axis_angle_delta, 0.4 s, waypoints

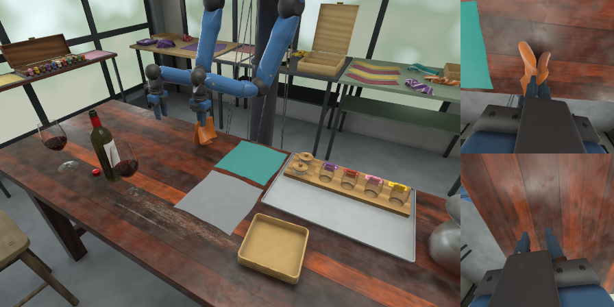R 517 -232 112, 0 0 -100, 100 9 0, 34. L 457 -7 113, 0 0 -100, 2 -100 0, 6. Base. Camera 1246 762 724, -64 -49 -59, -60 80 -1

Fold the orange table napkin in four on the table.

right position: 0.0 0.0 0.0
left position: 2.2 1.0 1.3; rotation: 0.36 0.93 -0.04 0.1; gripper: 0.0
base: 0.0 0.0 0.0
